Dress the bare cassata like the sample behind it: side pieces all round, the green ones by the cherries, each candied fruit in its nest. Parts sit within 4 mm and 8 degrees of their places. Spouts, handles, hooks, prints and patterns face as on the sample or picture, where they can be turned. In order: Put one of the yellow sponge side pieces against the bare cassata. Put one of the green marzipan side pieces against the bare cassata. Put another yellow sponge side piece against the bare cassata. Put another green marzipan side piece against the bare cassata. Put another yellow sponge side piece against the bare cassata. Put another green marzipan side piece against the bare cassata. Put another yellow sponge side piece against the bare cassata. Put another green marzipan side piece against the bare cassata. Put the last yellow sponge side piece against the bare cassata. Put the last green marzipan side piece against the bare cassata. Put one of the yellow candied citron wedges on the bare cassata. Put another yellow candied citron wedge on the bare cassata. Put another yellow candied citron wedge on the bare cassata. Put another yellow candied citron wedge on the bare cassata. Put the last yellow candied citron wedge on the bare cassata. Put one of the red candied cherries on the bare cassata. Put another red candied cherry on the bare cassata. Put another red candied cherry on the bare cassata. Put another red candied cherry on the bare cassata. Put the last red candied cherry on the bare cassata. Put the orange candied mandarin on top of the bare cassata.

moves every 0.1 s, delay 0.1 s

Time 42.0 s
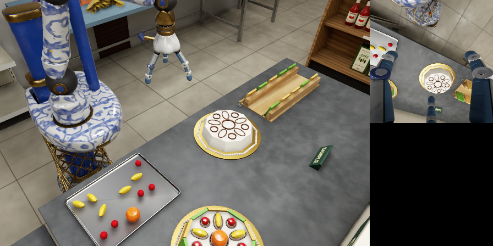C544 R483642459501600500579499562142t500418647i571541647m429541647e402575469

hold
R498500497500501500500t500506500i495497500m505497500
R494500492500503500500t500512500i490494500m510494500
R486500482499508501500t500511500i490494500m510494500
R478501470499513502500t500509499i491495499m509495499
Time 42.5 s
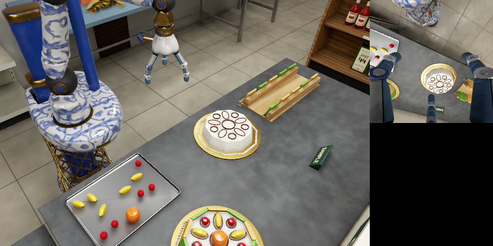C544 R482642457500600500581500559129t500427647i563536647m437536647e401575468

R471501461499520503500t500506500i491495500m509495500
R466502454498526504500t500505500i490495500m510495500
R463502451498530505500t500506500i490494500m510494500
R463502450498532506500t500507500i490494500m510494500
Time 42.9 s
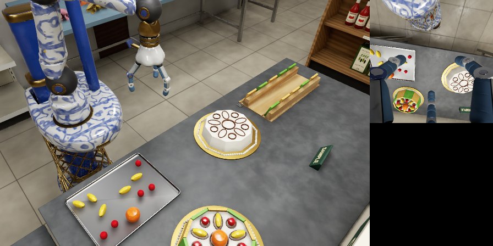C544 R468643439496600499595504530106t500436647i551530647m449530647e394574465

R464502450499533506500t500508500i490494500m510494500
R465502451500534506500t500504500i495497500m505497500
R465503451500534506500t500492500i513507500m487507500
R464506451501534507500t500485500i520511500m480511500
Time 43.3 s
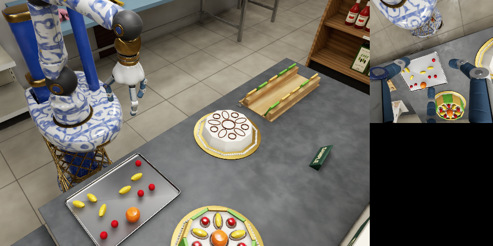C544 R452644418488599503597513480087t500443647i542525647m458524647e393574463

R467516454502533506500t500484500i522513499m478513499
R471530459502531505500t500485500i515509500m485509500
R477541468501527504500t500507501i491495499m509495499e529508486
R484546479501523503500t500521500i490495500m510495500
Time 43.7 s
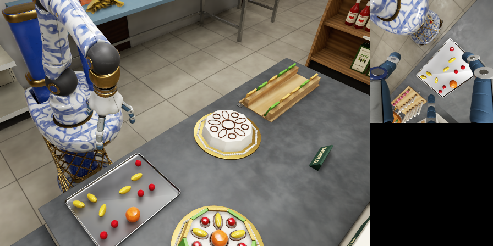C544 R439653399484598514576522438138t500423647i567538647m433538647e401576457

R491540488501516502500t500517499
R495528493500508501500i495497499m505497499
R498515496500503500500t500500499i491495499m509495499
Ri491494500m509494500
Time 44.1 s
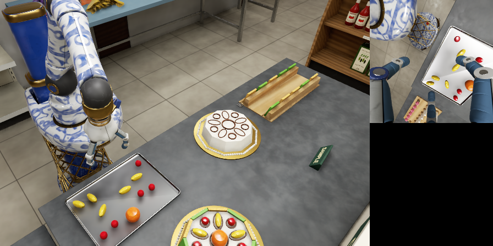C544 R435669394485597519561525425104t500442647i553531647m447531647e411579452

R500500500t500504500i490494500m510494500
Rt500507500i490494500m510494500
Rt500508500i490494500m510494500
Rt500508500i490494500m510494500
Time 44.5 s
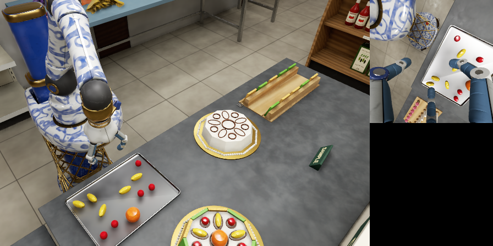C544 R435669394485597519561525425082t500447647i541524647m459524647e412579452

Rt500508500i490494500m510494500
Rt500511500i490494500m510494500
Rt500512500i489494500m511494500 B500502500
Rt500512500i489494500m511494500 B500505500
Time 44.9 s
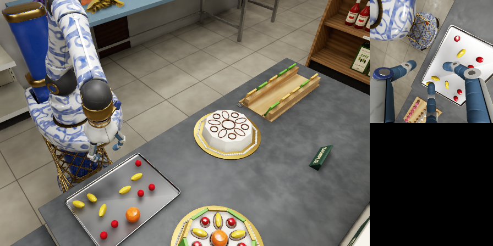C544 R435669394485597519561524425056t500459647i529517647m471517647e412579452

Rt500512500i495497500m505497500 B501510501
Rt500512500i496497500m504497500 B502515501
Rt500506498i491495497m509495497 B502520501
Rt500501500i499499500m501499500 B502524501
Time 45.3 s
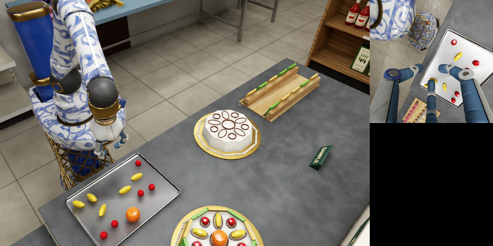C544 R439669397485597519561524425033t500474647i521512647m479512647e415579454

Rt500503499i497498499m503498499 B502528502
Rt500512496i488493494m512493494 B503532502
Rt500502501i502501501m498501501 B503536502
Rt500498502 B503540502
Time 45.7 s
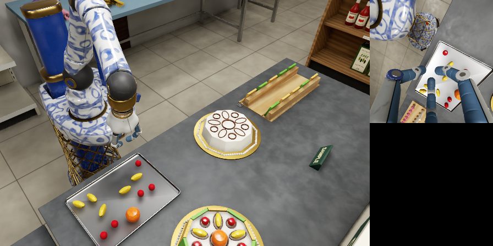C544 R450669405485597519562524425015t500482644i512507643m488507643e425579461

R500500500 B503543503
B504546503
B505549503
B505552503
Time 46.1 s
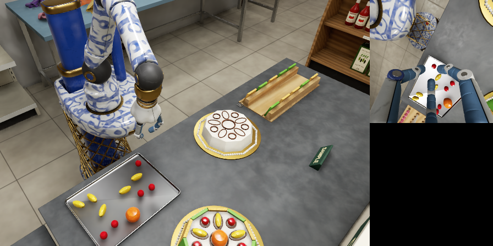C544 R467669416485597519562524426029t500477647i519511647m480511647e441579471

B504554503
B504556503
B505557504
B505559504
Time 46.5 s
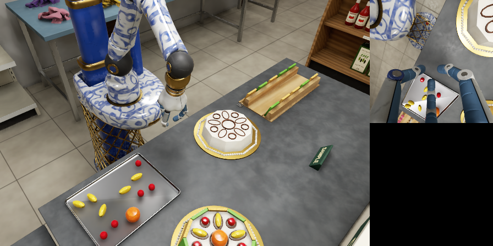C544 R487669430484597519563524426029t500477647i520511647m480511647e460579485

B505560504
B505560503
B505560503
B505560504
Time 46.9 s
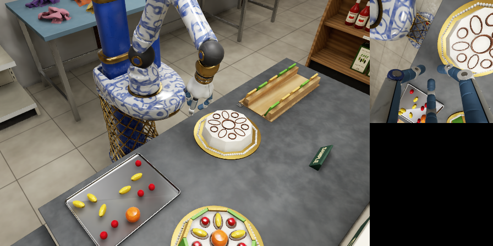C544 R509669446484597519564524427029t500477647i520511647m480511647e482579500

B505560504
B505559504
B505557503
B505555503
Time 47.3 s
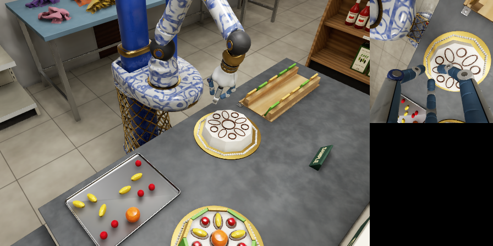C544 R531669462484597519565525428029t500477647i520511647m480511647e503579516

B505553503
B504551503
B504549503
B504546503
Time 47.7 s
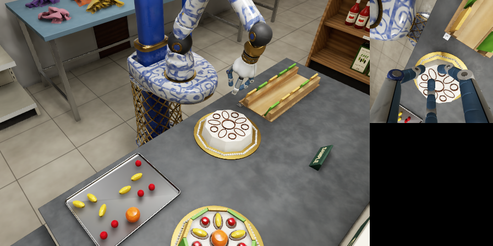C544 R550669476484597518565525428029t500477647i520511647m480511647e522579530

B504543503
B503539502
B503535502
B503531502
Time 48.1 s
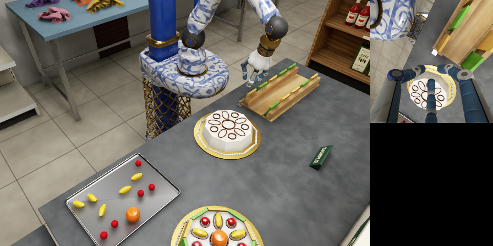C544 R565669487484597518566525429029t500477647i520511647m480511647e537579542

B502527502
B502523501
B501519501
B501514501
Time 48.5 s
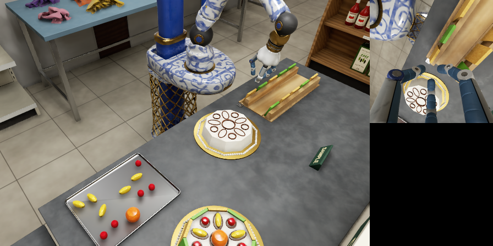C544 R574669495484597518566524429029t500477647i520511647m480511647e547580549

B501509501
B501505500
hold
hold
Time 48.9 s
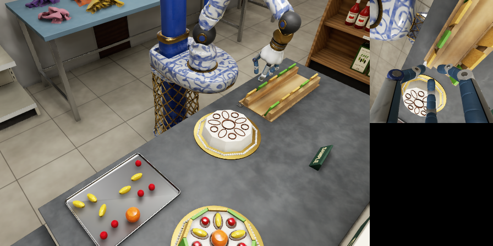C544 R578669497484597518566525429029t500477647i520511647m480511647e551579552

R499501500
R499505500
R499512500
R497523499500501500500
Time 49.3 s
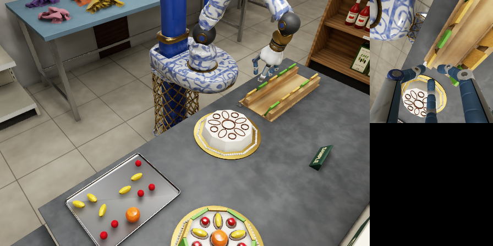C544 R577671497484597518566525429029t500477647i520511647m480511647e551580552

R496531498
R497528498
R498519499
R499509500499501500500
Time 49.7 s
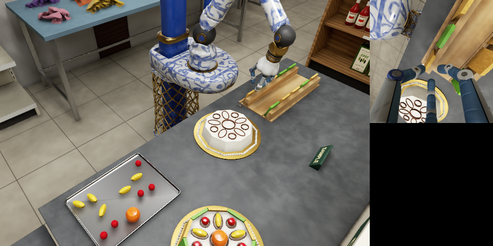C544 R576682496483597519565525429029t500477647i520511647m480511647e555582550

hold
hold
R499500500
R499501500
R498506501
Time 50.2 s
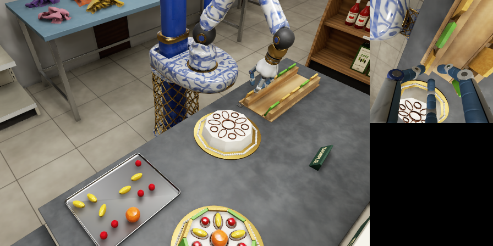C544 R576684496484597518565524428029t500477647i520511647m480511647e556582549

R498511503t500503500i497499500m503499500
R497516503t500505500i495497500m505498500
R496518504499499499500t500505500m505497500
R497514503t500505500i495497500m505497500
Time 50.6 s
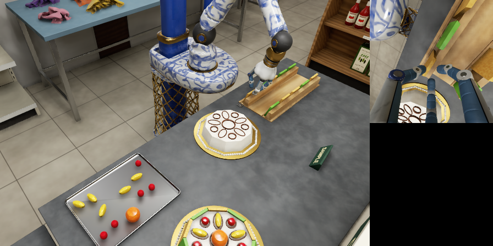C544 R575688497483597518565524428025t500480647i518510647m482510647e557583549

R498509502t500505500i495497500m505497500
Rt500505500i495497500m505497500
R500502500t500500499i495497500m505497500
Rt500500499i495497499m505497499
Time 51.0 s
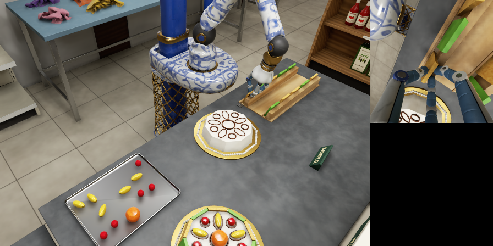C544 R574693498484597517566523428013t500484647i512507647m488507647e558584548

Ri494496499m501499499
Ri494496499
Ri498499499m502499499
Rt500505498i495497496m506496497
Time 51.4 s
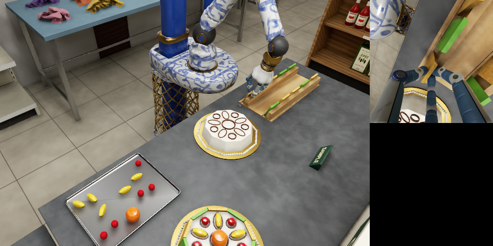C544 R574693498484597517566523428008t500483647i507505648m491506647e558584548

Rt500507497i494495495m508495496
R500498500
R500493500
R500485500
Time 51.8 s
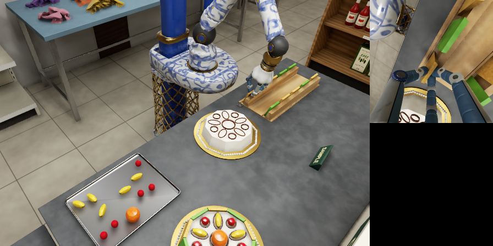C544 R574693498484597517566523428005t500484646i506504646m493504646e558584548

R500471500
R497459498500499500500
R484459488500496499500
R468466476499491499500
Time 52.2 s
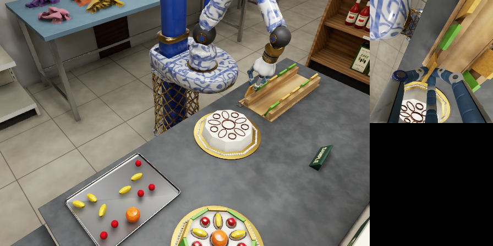C544 R573681497484597517566523428005t500484646i506504646m493504646e552580551

R456481467498487498500
R451494464498485497500e491499491
R449500462498483497500
R448501462497482497500
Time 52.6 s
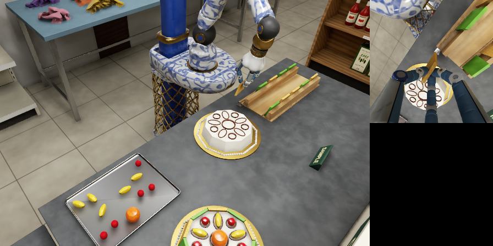C544 R556672485486598512578519440005t500484646i506504646m493504646e544578549

R447501461497482496500
R448501461497482496500
R448502461498483497500
R449505462498485497500
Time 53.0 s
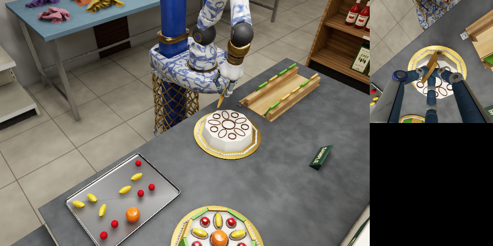C544 R534672468489599505592512463005t500484646i506504646m493504646e541579540

R458518469499489498500
R470531477499493499500
R485531487
R495523496i495497497
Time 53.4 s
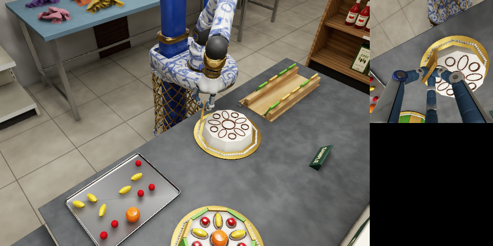C544 R516679455492600503597508479005t500484646i506504646m493504646e539585526

R500512500e505504496
R500504500499500500500
hold
hold
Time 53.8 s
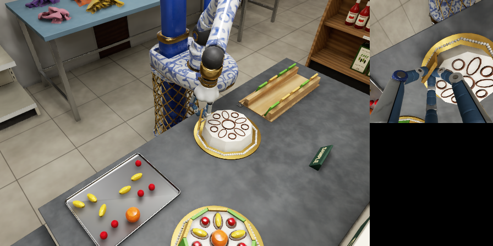C544 R515686453492600502598508479005t500485646i506504646m493504646e540587523

R502504500499500498500
R504508501498500496500
R503510501498501496500
R502510501499501497500
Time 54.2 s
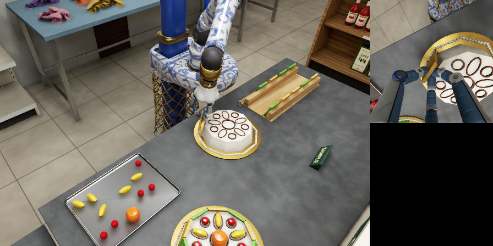C544 R516687454495600500598505479005t500485646i506504646m493504646e540587523

R501509500500500498500
R501507500t500505498i496498498m504497498
Rt500502499i499499499m501499499
R501500500t500499500i501500500m499500500
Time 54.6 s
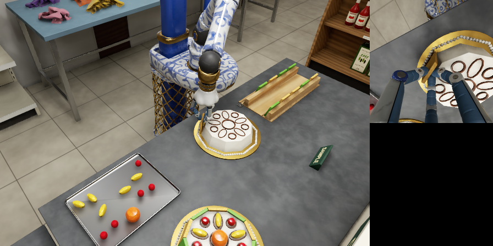C544 R516691454498600500598502479005t500485646i506504646m493504646e539588522

R503498499t500498500i501500500m499501500
R504497499t500498500i502501500m498501500
R503498500t500498500i502501500m498501500
Rt500495500i507504500m493503500
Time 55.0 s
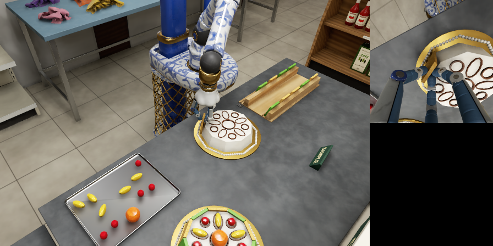C544 R517691454498600500598502479009t500482647i508505646m492505646e539588522

Rt500495500i509505500m492504500
Rt500498500m493504501
Rt500501500
Rt500502500
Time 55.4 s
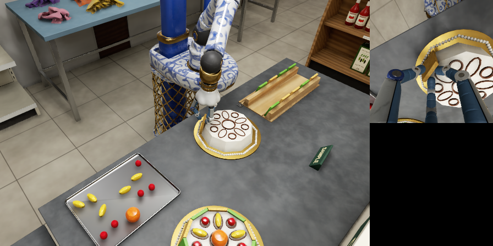C544 R518691454498600500598502479023t500477647i515510646m485509646e539588522

R501496499
R503489499i501500500m499501500
R512480501500502501500t500498500i503501500m497502500
R525472503500504501500
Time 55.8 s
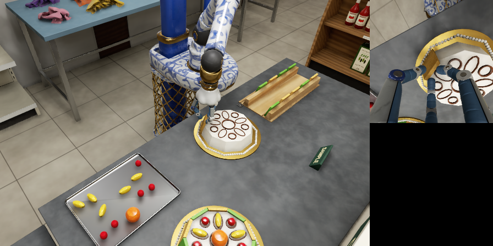C544 R518689453498600500598502479025t500479647i517510646m483510647e539587523

R540476508501508503500m498501500
R553488513502511504500
R561497516502514505500e529502515
R563499517503516505500
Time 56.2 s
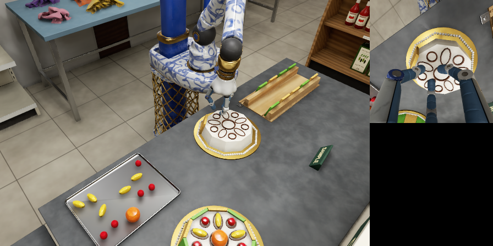C544 R534680457494600501595506468030t500477647i520511646m480512647e545584531

R563500517503517505500
R562500517503517505500
R563500517504517505500
R563501517504516505500
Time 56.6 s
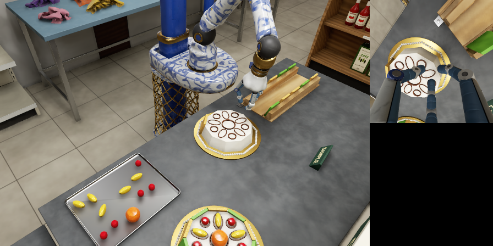C544 R562680464487599507583515446030t500477647i520511646m480512647e558588535

R560504516504515504500e531521500
R555507515504513502500e529522499
R544509511503509501500
R529509507
